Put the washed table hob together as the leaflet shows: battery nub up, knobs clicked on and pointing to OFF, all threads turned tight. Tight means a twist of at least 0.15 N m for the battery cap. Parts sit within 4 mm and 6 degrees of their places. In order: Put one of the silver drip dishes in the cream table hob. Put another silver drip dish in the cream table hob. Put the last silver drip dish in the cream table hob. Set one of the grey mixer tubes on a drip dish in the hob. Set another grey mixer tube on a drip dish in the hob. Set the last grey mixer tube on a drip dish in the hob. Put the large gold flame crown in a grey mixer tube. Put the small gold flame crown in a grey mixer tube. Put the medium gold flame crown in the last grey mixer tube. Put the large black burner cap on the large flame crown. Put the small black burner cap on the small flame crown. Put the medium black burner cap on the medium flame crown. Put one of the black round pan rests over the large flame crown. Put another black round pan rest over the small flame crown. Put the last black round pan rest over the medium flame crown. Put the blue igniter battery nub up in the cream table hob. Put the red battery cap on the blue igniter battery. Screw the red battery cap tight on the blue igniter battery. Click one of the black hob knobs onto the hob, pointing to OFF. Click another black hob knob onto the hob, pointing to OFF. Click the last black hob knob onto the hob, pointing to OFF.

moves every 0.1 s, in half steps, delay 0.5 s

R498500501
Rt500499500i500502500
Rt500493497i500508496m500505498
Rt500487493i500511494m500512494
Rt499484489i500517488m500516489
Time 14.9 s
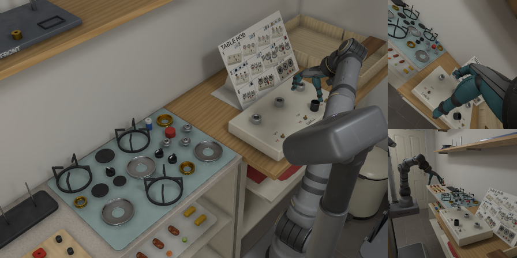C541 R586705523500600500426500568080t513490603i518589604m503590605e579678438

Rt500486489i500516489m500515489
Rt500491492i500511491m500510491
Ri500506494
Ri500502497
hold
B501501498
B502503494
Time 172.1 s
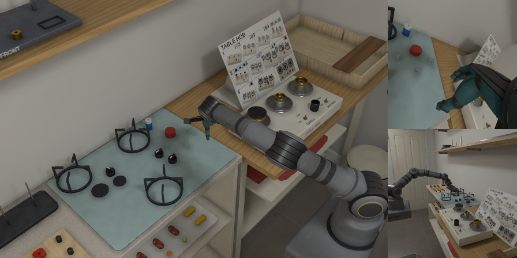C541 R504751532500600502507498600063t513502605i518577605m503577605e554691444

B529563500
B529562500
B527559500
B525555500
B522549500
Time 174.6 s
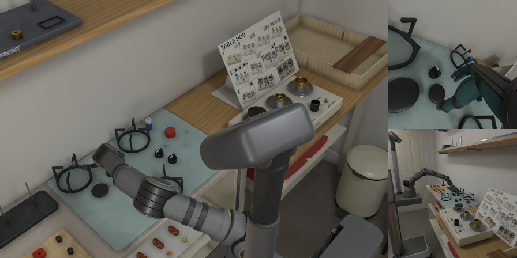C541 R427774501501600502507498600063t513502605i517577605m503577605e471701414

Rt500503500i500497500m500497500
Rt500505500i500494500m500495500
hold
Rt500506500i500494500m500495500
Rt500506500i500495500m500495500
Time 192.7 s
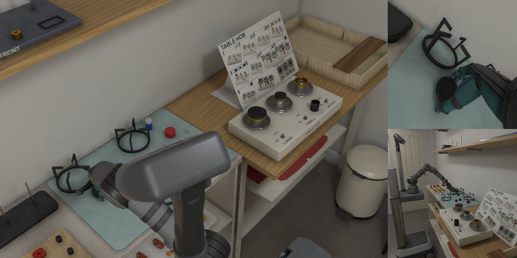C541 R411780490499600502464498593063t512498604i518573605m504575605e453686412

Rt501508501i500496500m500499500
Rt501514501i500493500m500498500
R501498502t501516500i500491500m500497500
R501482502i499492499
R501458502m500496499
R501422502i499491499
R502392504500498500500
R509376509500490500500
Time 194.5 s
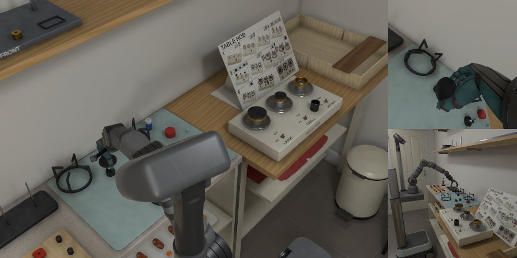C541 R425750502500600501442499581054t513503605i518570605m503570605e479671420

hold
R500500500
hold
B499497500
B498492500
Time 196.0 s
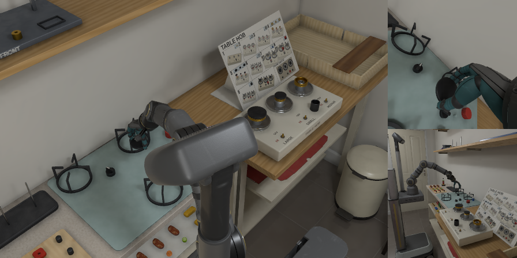C541 R447749518498600501430498571054t512503605i518570605m503571605e496673433

B486439500
B485436500
Rt500514500 B485433499
B485430499
B484429500
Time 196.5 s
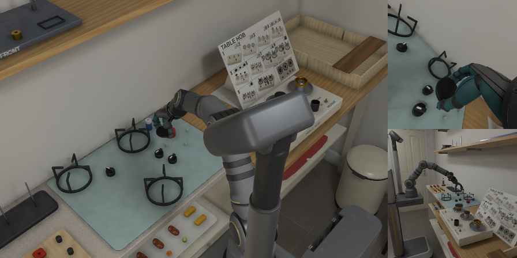C541 R469749533498600501430498571054t513503605i518570605m503570605e517673447

B484428500
B484427500
B484426500
B483426500
B483427500
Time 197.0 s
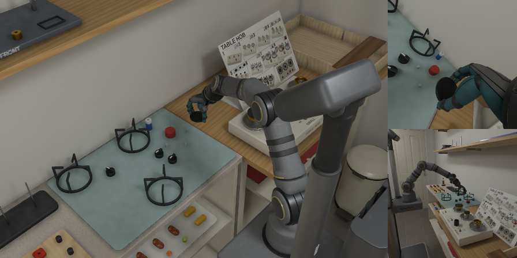C541 R503749555498600501430498572054t512503605i518570605m503571605e553673471

B484428500
B484429500
B485431500
B485433500
B486436500
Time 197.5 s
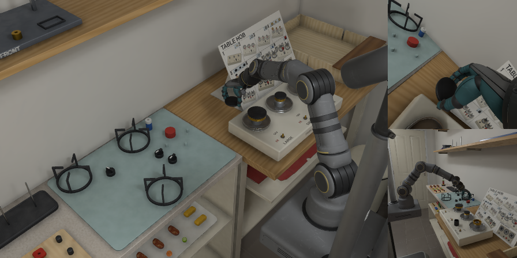C541 R537749577498600501430498572054t512503605i518570605m503571605e587673493

B486439499
B487443499
B488447500
B489451500
B490455500
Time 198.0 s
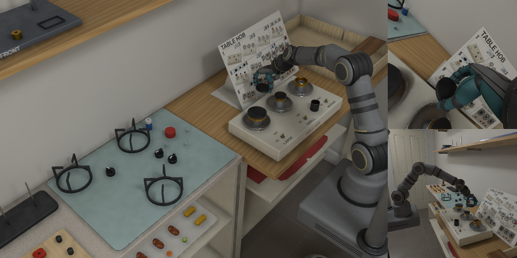C541 R565749596498600501430498572054t512503605i518570605m503571605e612673510

B491460500
B492465500
Rt499513500 B494470500
B495475500
B496481500
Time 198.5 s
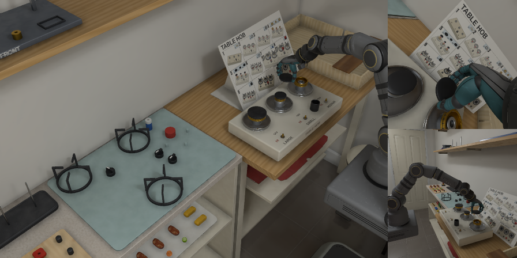C541 R592749613498600501430498572054t512503605i518570605m503571605e642673529

B497487500
B498493500
Rt501513500
hold
hold
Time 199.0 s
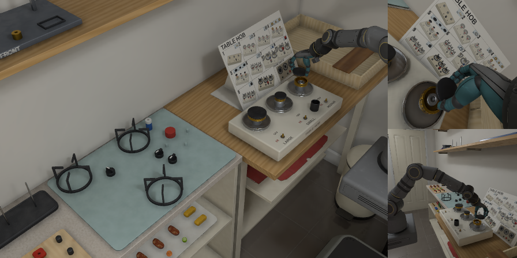C541 R604749621498600501430498572054t511503605i518570605m503571605e653673537

hold
hold
R499506476
R496512453500502500500t502513500
R494518449
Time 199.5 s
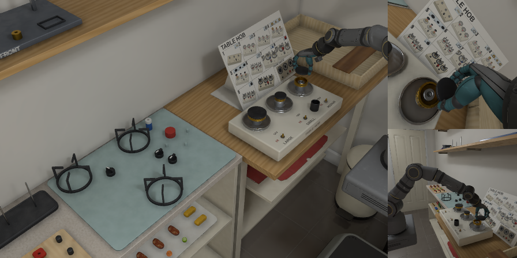C541 R607749622498600501430498572054t511503605i518570605m503571605e656673539

R495522464
R498522487
R499518503
R498512510
R498512510
R498510510
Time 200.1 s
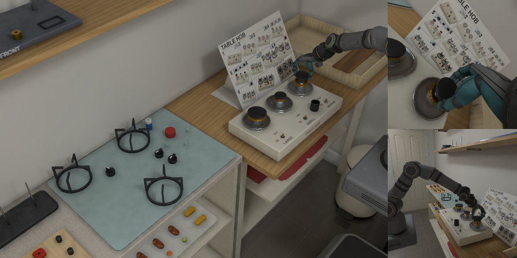C541 R606752615498600502431498572054t512503605i518570605m503570605e657670535

R500508509
R500506504
R501504502
R500504500
R500504500
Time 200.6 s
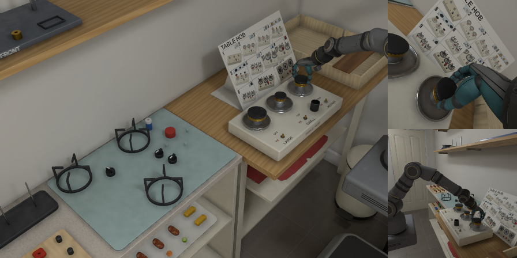C541 R605755616498600501431498572054t512503605i518570605m503570605e657672537

hold
hold
hold
R500500500t500507500i500496500m500498500
Rt500499500i500499500m500499500
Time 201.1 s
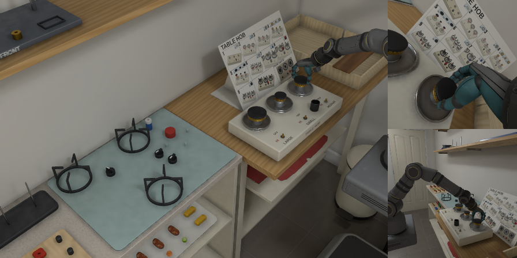C541 R605757617498600501431498572054t512503605i518570605m503570605e657672538

R500498500i500501500m500501500
R500494500t500499500i500502500m500502500
R495478496500498500500t500499500i500502500m500503500
R487462488500492500500t500498500i500503500m500503500
R466464468500480500500t500492500i500511500m500511500
R446478447500470500500t501493500
R430492433499462498500t501497500
R425496428499460498500
R424498426499460498500
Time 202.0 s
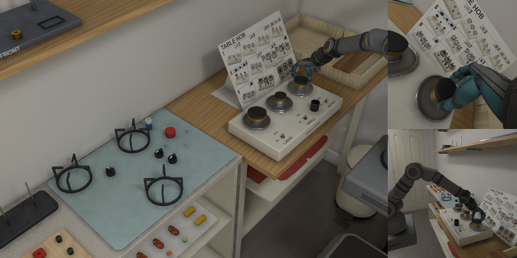C541 R605755616498600501430498572059t512501605i518573605m503573605e657671536

R425498428498460501500
R424500426498460501500
R425500428500460500500
R427500427499460498500
R430498433499462498500
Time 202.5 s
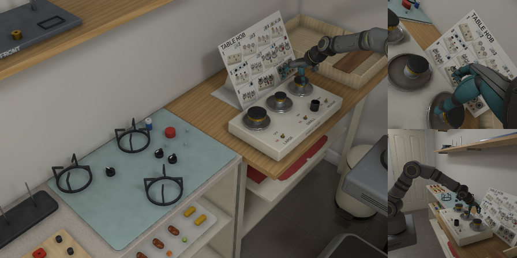C541 R592751603499600501415499552076t513495605i518583605m503583605e656670534

R438498440500466500500
R451500453500474500500
R472500472500484500500
hold
hold
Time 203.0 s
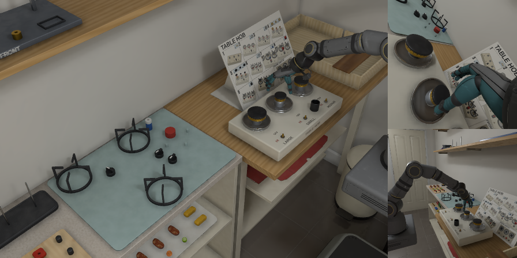C541 R577751589499600500404499527076t513495605i518583605m503583605e653671534

R500500500
hold
hold
B500504500
B500512500
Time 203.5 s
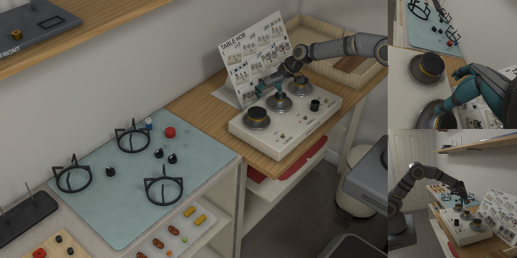C541 R567751579500600500400500509076t513495605i518583605m503583605e649673534

B500521500
B500530501
B500537501
B501545501
B501552501
B500558501
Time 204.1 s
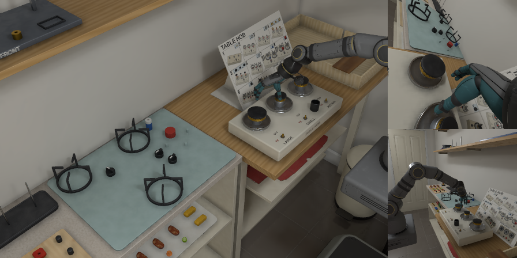C541 R565751577500600500400500509076t513495605i518583605m503583605e648673533

B500562500
B501566501
B501569501
B500571501
R500498500 B500572501
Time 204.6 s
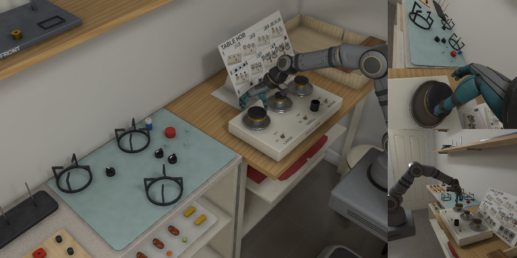C541 R546751558500600500400500509076t513495605i518583605m503583605e628673513

B500572501
B501571501
B501568501
B501564501
B500559501
